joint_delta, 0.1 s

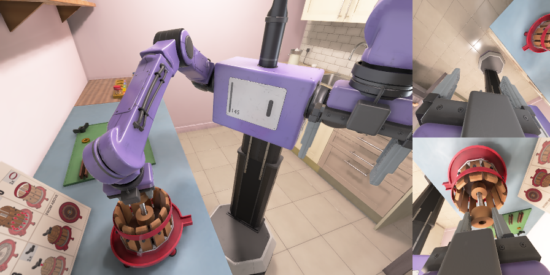R joints 125 -12 20 61 12 -102 8, 553 -105 1075, -23 -30 -93, 79 -61 0, 48. L joints 152 61 60 113 -7 -130 96, 388 260 1267, 0 0 -100, 0 -100 0, 94. Torso joints 829. Base. Camera 710 216 1468, -68 -48 -56, -59 81 2

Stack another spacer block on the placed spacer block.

R459499499503460553492490 L500501500501500500500500 B500500500
